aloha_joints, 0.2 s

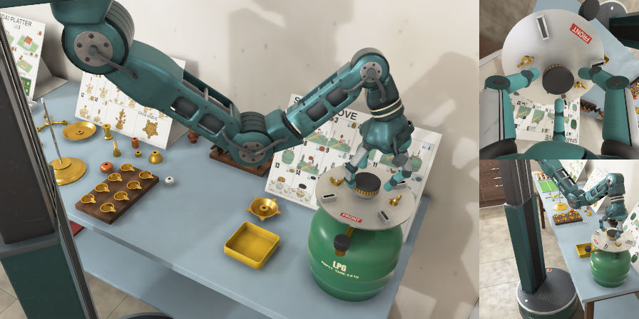R joints 17 43 89 -18 -104 -157, 557 -177 307, -10 8 -99, -64 76 13, 71, tips 0 -44 152, 38 22 152, -38 22 152. Torso joints 743. Base. Camera 36 -788 928, 28 74 -61, 94 -35 0
[0.303, 0.758, 1.559, -0.320, -1.815, -2.748, 0.48, 0.000, -0.044, 0.152, 0.038, 0.022, 0.152, -0.038, 0.022, 0.152, 0.743, 0.000, 0.000, 0.000]

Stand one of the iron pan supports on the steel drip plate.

[0.303, 0.795, 1.569, -0.325, -1.862, -2.764, 0.48, 0.000, -0.043, 0.152, 0.039, 0.022, 0.153, -0.038, 0.022, 0.152, 0.743, 0.000, 0.000, 0.000]
